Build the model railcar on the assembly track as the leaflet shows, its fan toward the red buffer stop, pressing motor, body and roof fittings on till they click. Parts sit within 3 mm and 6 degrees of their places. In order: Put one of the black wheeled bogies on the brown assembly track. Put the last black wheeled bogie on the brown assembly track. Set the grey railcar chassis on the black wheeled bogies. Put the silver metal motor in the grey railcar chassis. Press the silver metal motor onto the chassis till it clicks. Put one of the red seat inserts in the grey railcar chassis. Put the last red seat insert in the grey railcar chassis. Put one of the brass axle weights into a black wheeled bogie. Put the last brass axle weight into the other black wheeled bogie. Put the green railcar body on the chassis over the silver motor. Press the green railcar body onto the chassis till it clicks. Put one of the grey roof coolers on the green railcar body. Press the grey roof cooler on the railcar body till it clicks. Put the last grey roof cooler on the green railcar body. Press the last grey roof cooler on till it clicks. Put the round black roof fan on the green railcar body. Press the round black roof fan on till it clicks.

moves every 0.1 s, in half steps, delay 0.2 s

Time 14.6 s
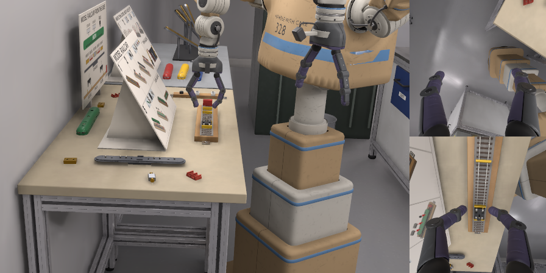C520 R501611651499600499600501500041t500471646i500528647e485519698 L562568531500600500451500587126t500575646i500426647e614489551

R465490627502490499500
R468494627504486499500
R468496627504482499500
R467500626504478499500
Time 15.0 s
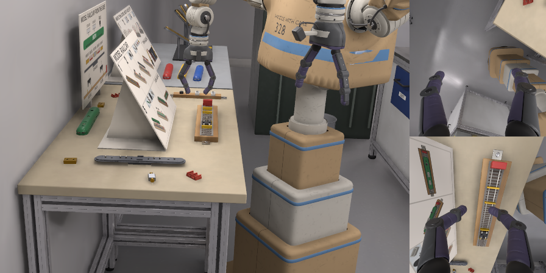C520 R494608676500600499600500506041t500471646i500528647e478516723 L562568531500600500451500587126t500575646i500426647e614489551

R462504622503474500500e523510622
R450506614504466502500
R435508605507458502500
R417514589507450502500
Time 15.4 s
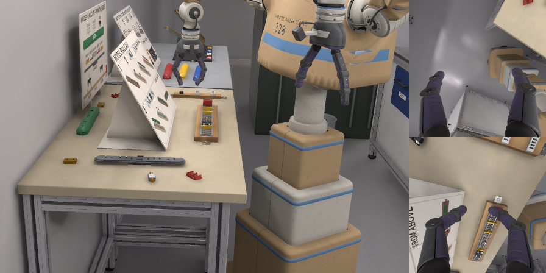C520 R486608702500600501598500521041t500471646i500528647e481518750 L562568531500600500451500587126t500575646i500426647e614489551

R401522568505444503500
R392532550501444502500
R396538536500448500500
R409538524497458500500e483510472
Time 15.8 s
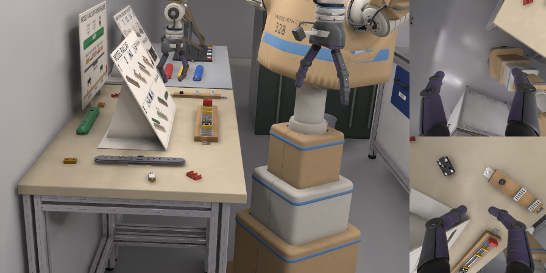C520 R470612721499600503585500553041t500471646i500528647e486523765 L562568531500600500451500587126t500575646i500426647e613489551

R424530517496468501500e482512468
R445518511496478501500e485514471
R465506505498486501500e488514479
R484500500
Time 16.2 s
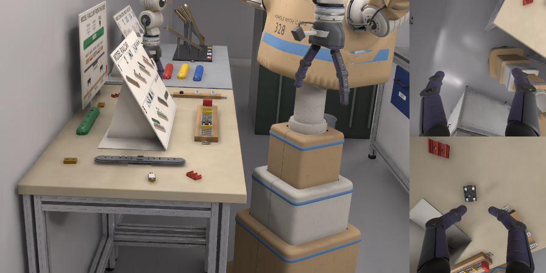C520 R450620727501600501564499577041t500471646i500528647e484526762 L562568531500600500451500587126t500575646i500426647e614489551

hold
hold
hold
hold
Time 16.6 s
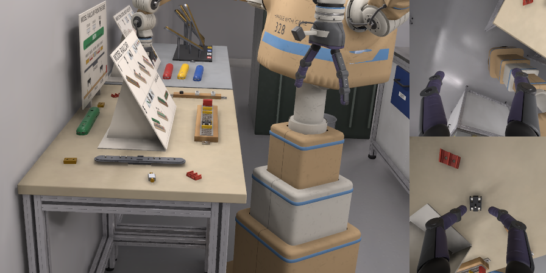C520 R446621728501600500559500581041t500471646i500528647e483528759 L562568531500600500451500587126t500575646i500426647e614489551

hold
R502498499
R503498498
R503498498499500498500
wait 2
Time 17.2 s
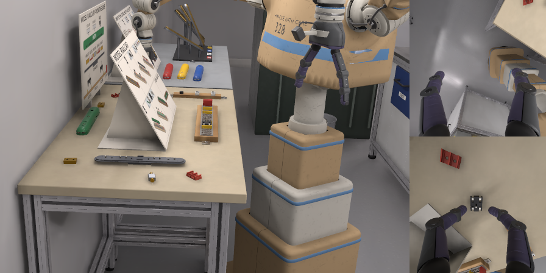C520 R446621727500600500559500580041t500471646i500528647e483528759 L562568531500600500451500587126t500575646i500426647e614489551

hold
R502510499501498502500
R500522500501496502500
R500528500
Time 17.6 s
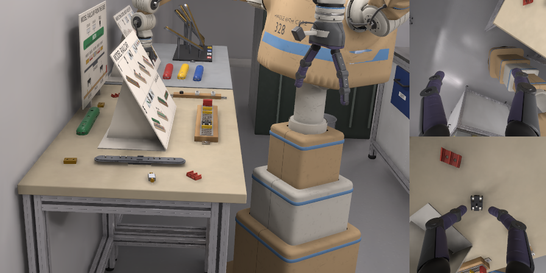C520 R446621727501600499559500580041t500471646i500528647e482528759 L562568531500600500451500587126t500575646i500426647e614489551

R500526500
R503520500
R503514500
R503506500
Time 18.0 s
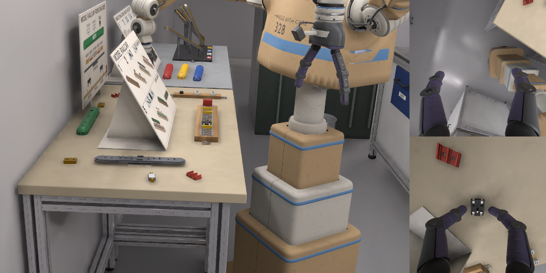C520 R445627727501600500558500582041t500471646i500528647e481530757 L562568531500600500451500587126t500575646i500426647e614489551

hold
hold
Rt500506500i500495500
hold
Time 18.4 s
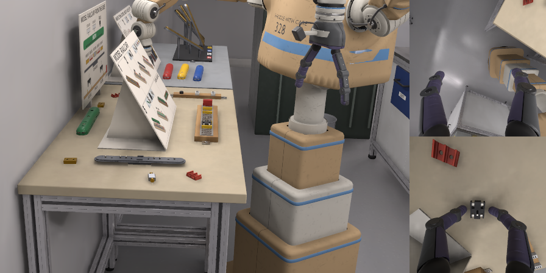C520 R445629727500600500558500582041t500471646i500529647e481531757 L562568531500600500451500587126t500575646i500426647e614489551

hold
Rt500506500i500495500
Rt500506500i500495500
Rt500506500i500495500
Rt500506500i500495500
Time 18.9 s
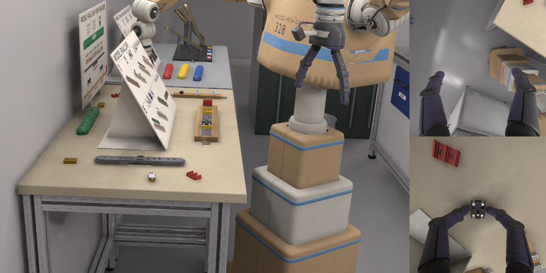C520 R445629727500600500558500582031t500476646i500524647e481531757 L562568531500600500451500587126t500575646i500426647e614489551

Rt500504499i500496499
Rt500508497i500489496
Rt500512495i500482493
Rt500512495i500481493
Rt500513495i500481493
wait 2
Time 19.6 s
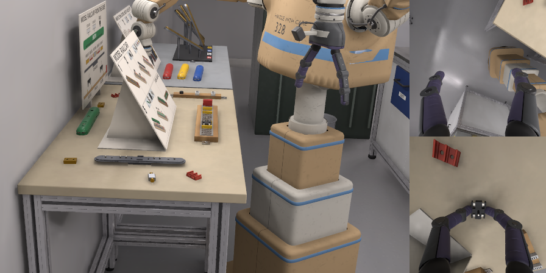C520 R445629727500600500558500582022t500482646i500520646e481531757 L562568531500600500451500587126t500575646i500426647e614489551

R504488502
R507476502
R513464497500504500500
R527458492500510500500
R552462485500520500500
R577470478500530500500
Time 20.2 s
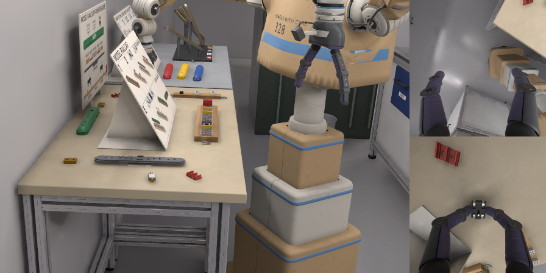C520 R446625727500600500559500581022t500482646i500520646e482530759 L562568531500600500451500587126t500575646i500426647e614489551

R598474476502542499500
R610472474502550499500e511490520
R609472467499554498500e504486502
R602472455499554498500e491482476
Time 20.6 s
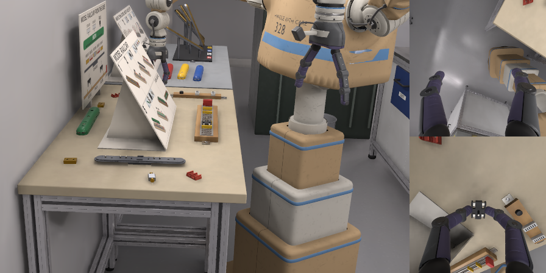C520 R461619722499600500574501567022t500482646i500520646e485528765 L562568531500600500451500587126t500575646i500426647e614489551

R589478435500548497500e474470439
R578486415500544497500e464468406
R570492401500540497500e463476382
R565498398499534496500e472486371
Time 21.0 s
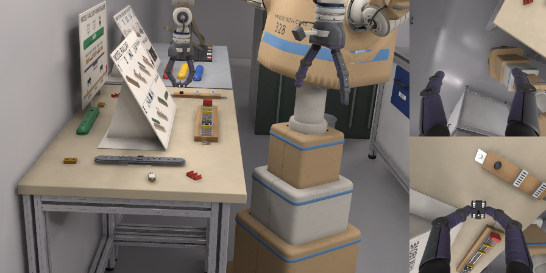C520 R481614713498600500593502536022t500482646i500520646e484524761 L562568531500600500451500587126t500575646i500426647e613489551

R563504399498530497500
R561508406499526498500
R554510419499520498500
R543510438499514498500
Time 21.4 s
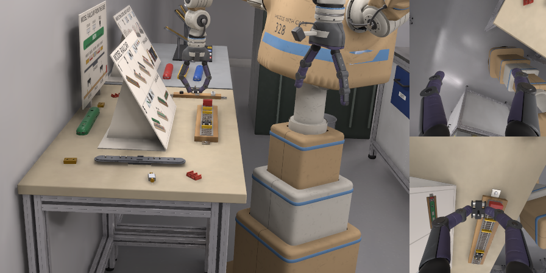C520 R494613692499600500599501510022t500482646i500520646e478520735 L562568531500600500451500587126t500575646i500426647e613489551

R527510460
R518506478497504500500
R508502491
hold
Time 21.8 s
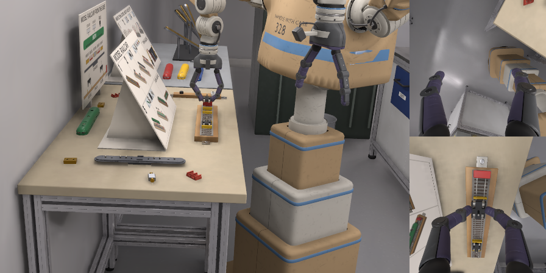C520 R503616677500600501600500499022t500482646i500520646e478522716 L562568531500600500451500587126t500575646i500426647e614489551

hold
hold
hold
R501498504
R499498506
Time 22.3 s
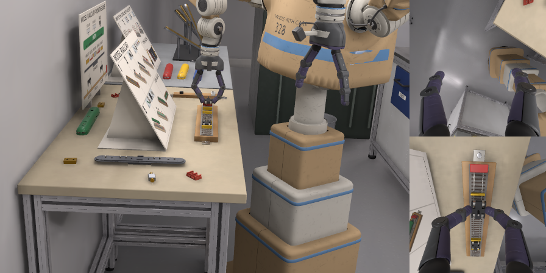C520 R504617676500600500600500498022t500482646i500520646e478522715 L562568531500600500451500587126t500575646i500426647e614489551

R499498506
hold
hold
hold
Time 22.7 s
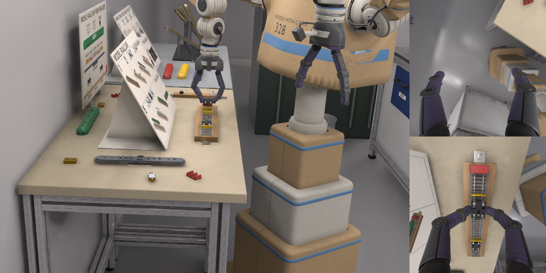C520 R504617676500600500600500498022t500482646i500520646e478522716 L562568531500600500451500587126t500575646i500426647e614489551

R500510503
R498522504
R500522503
R500514503
R501510502
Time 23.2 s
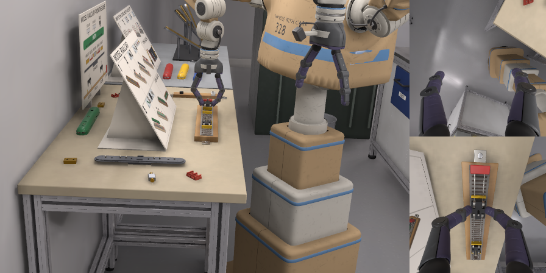C520 R503620676500600500600500498022t500482646i500520646e478525715 L562568531500600500451500587126t500575646i500426647e614489551

R501510502
R501508502
R501506504
hold
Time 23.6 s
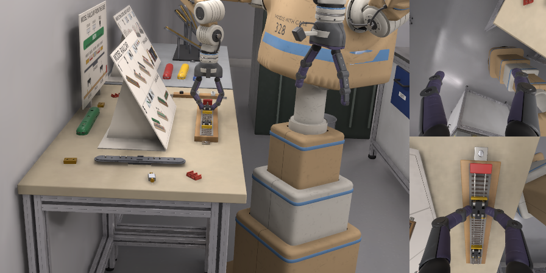C520 R503623676500600500600500498022t500482646i500520646e478527715 L562568531500600500451500587126t500575646i500426647e614489551

hold
hold
Rt500506498i500490497
Rt500501500i500499500
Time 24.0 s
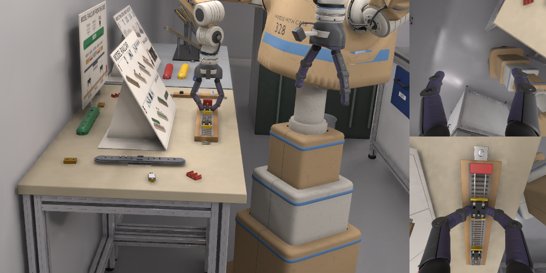C520 R503623676500600500600500498022t500482646i500520646e478528715 L562568531500600500451500587126t500575646i500426647e614489551

Rt500498500i500502500
Rt500496500i500504500
Rt500490500i500508500
Ri500508500
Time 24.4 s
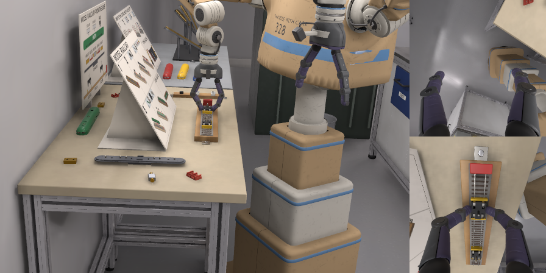C520 R503623676500600500600500498026t500480646i500522647e477528715 L562568531500600500451500587126t500575646i500426647e614489551

Rt500494500i500504500
hold
R501498502i500499500
hold
Rt500501500
hold
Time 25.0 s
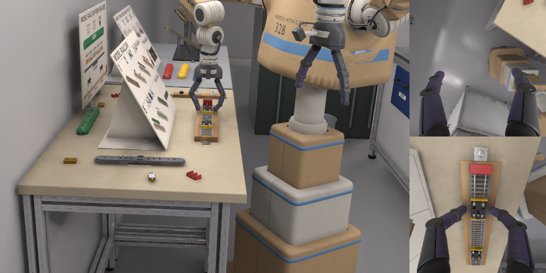C520 R503623676500600500600500498040t500472646i500528647e478528715 L562568531500600500451500587126t500575646i500426647e614489551

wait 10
R501486502 Lt500488500i500512500
R501472502
R503460500e506466501 Lt500489500i500511500
R500454497502500499500 Lt500493499i500510499
R495446494 Lt500494500i500511500
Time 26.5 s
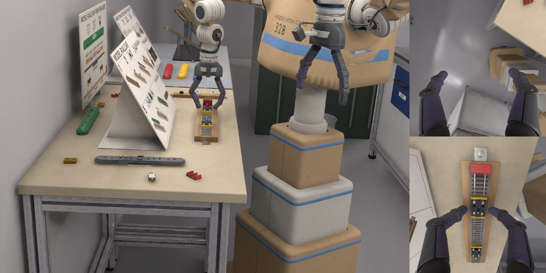C520 R503621676500600500600500498040t500472646i500528647e478526715 L562568531500600500451500587113t500565647i500435647e614489551

R491442492 Lt500494500i500511500e494492505
R492452493 Lt500494500i500512500
R495468497 Lt500493500i500512496
R497484500 Lt500493500i500512492
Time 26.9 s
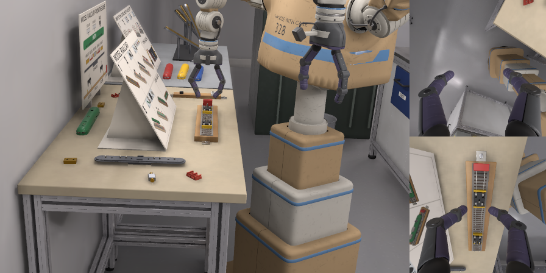C520 R502610674500600500600500498040t500472646i500528647e479517716 L563568531500600500451500587093t500557646i500447647e614488551

Lt500492500i500513485e494494505
R500498503 Lt500492498i500510487
Lt500492494i500504493
Lt500492491i500502497
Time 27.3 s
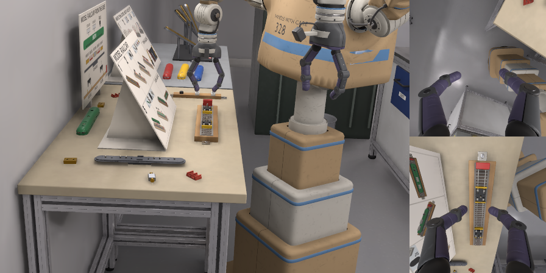C520 R502606674501600500600500498040t500472646i500528647e480514717 L563568531500600500451500587069t500549646i500463639e613487552

Lt500491489i500500499
Lt500496494
Lt500497495
Lt500498497
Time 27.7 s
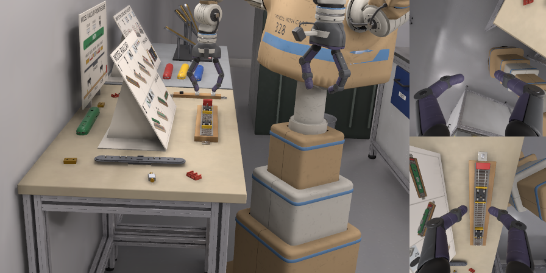C520 R502606674501600501600499498040t500472646i500528647e480514717 L562568531500600500451500587052t500537638i500469631e613487552

Lt500496496
L503496500500496500500t500497501i500507498
L508494494501488504500t500501501i500500499
L516492485503476508500t500500498i500499500
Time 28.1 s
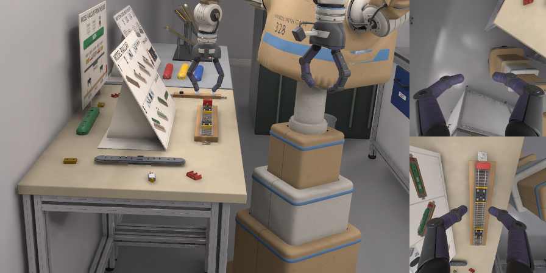C520 R502606674500600501600500498040t500472646i500528647e480514717 L562568531500600500451500587048t500533632i500468631e613487552

L526490475506462511500t500500497e532506495
L532490467508448514500e543508496
L540494461512436518500e556516494
L546498458519428521500e565526489
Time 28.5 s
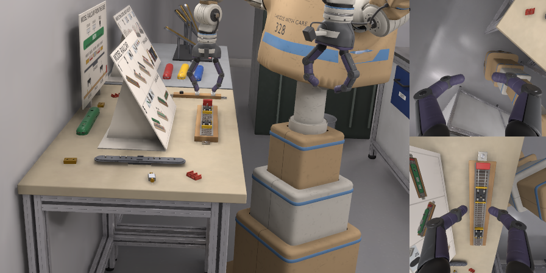C520 R502606674501600500600499498040t500472646i500528647e480514717 L565567527495600503437495578047t500533631i500469630e618488551

L551506457526420523500e571538487
L553518458533410522500e574550484
L548534464541406523500e573564486
L540548473553404525500e569578484
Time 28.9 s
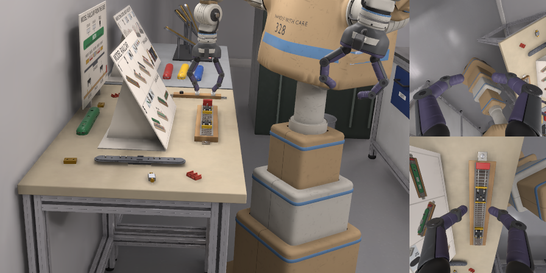C520 R502606674501600500600499498040t500472646i500528647e480514717 L574567518477597509409475534047t500532630i500469630e633494549

L524562486561408523500e555592482
L503574498570414518500e537604479
L480588513582418514500e521610478
L454592526589426509500e500614474
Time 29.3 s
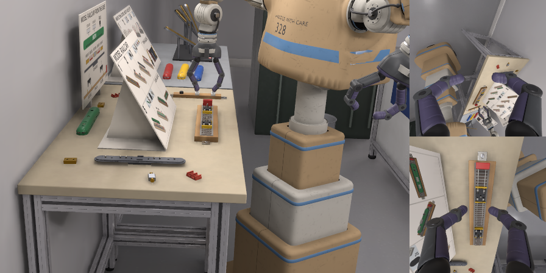C520 R502606674501600500600499498040t500472646i500528647e480515717 L581577512451585520417462459047t500532630i500468630e648510546

L432592536588438502500e474616477
L411592542583446493500e453608479
L395588545576452480500e431590478
L380572544564460472500e410572480
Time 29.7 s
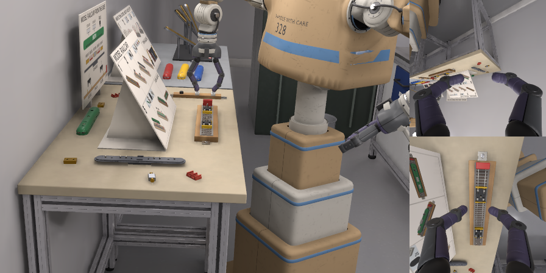C520 R502606674500600500600500498040t500472646i500528647e480515717 L572596516431563535456502410047t500532630i500468630e648534541

L370564549558464464500e393554480
L371546546546470461500e382530486
L374526541535474460500e379506492
L388512535522476457500e381486498
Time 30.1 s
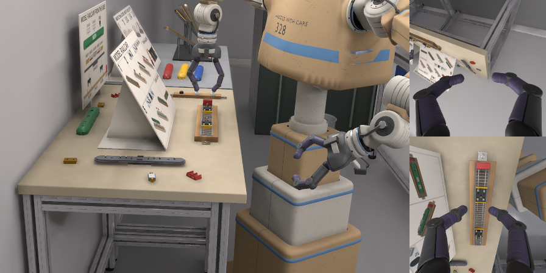C520 R501606674500600501600500498040t500472646i500528647e480515717 L547613526430556544490553416047t500532630i500468630e630550537

L413508528507482454500e384470505
L457508516492490451500e400456513
L498508501479496448500e415444511
L530502484471500447500
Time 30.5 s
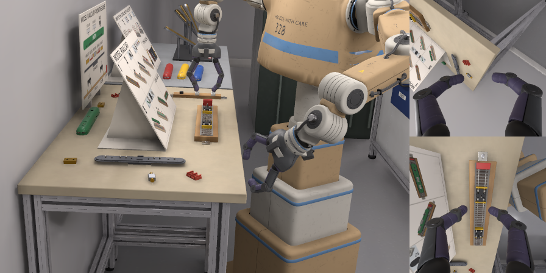C520 R501606674500600501600500498040t500472646i500528647e480515717 L524618533442568545521566428047t500532630i500468630e606548536

L545490467466502450500
L549476456465500456500
L548464452466498460500e449450520
L545456454470496465500e455450520
